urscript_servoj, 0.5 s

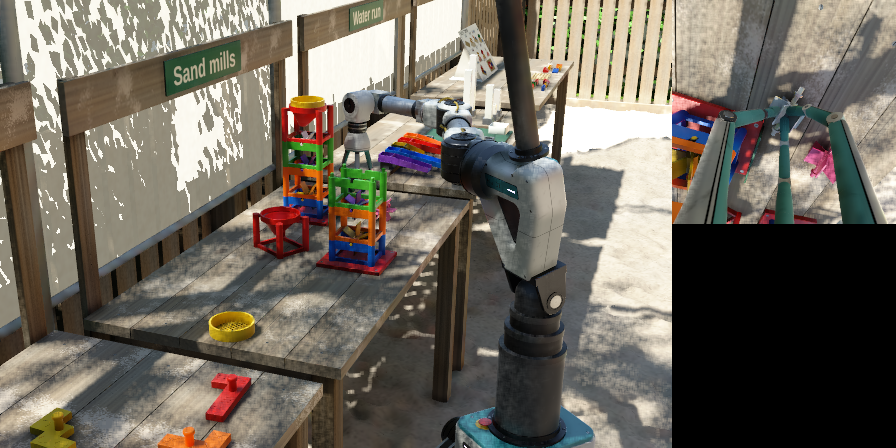R joints 101 125 -90 52 -88 90 -16, 41 -868 50, 0 1 -100, -55 84 1, 8, tips 0 -12 200, 9 5 201, -8 5 201. Torso joints 173. Base. Camera 1251 1479 903, -41 -85 -34, -90 44 0
servoj([1.7699, 2.1753, -1.5634, 0.9115, -1.5314, 1.5644, -0.2729])
rq_move(243)
set_thumb([0.000, -0.012, 0.200])
set_index([0.009, 0.005, 0.201])
set_middle([-0.008, 0.005, 0.201])
set_torso([0.173])
set_base([0.000, 0.000, 0.0000])

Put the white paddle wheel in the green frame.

servoj([1.6435, 2.2454, -1.3378, 1.0413, -1.5276, 1.7095, -0.2119])
rq_move(236)
set_thumb([0.000, 0.007, 0.193])
set_index([-0.014, -0.008, 0.189])
set_middle([0.015, -0.009, 0.189])
set_base([0.000, 0.000, -0.0003])
